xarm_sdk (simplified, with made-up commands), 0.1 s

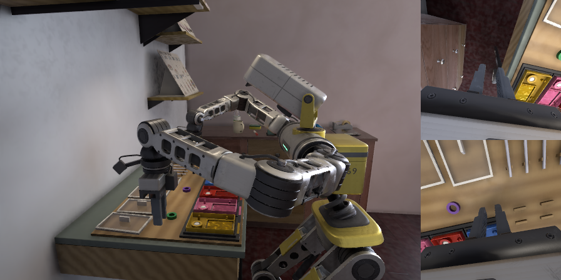R 469 -223 93, 10 -5 -99, -8 -100 4, 17. L 469 323 142, 0 0 -100, -7 -100 0, 22. Base. Camera 296 911 479, 8 -97 -24, -100 -8 -2
right.set_servo_cartesian([468.7, -223.0, 93.4, 177.7, -5.9, -4.1])
right.set_gripper_position(132)
left.set_servo_cartesian([469.3, 323.3, 142.0, 179.9, -0.1, -4.2])
left.set_gripper_position(169)
base.move(0.0, 0.0, 0.0)

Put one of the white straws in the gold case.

right.set_servo_cartesian([512.2, -250.4, 91.5, 178.3, -4.0, -4.2])
left.set_servo_cartesian([469.3, 323.3, 141.8, 179.9, -0.1, -4.2])
base.move(0.0, -0.1, 0.0)
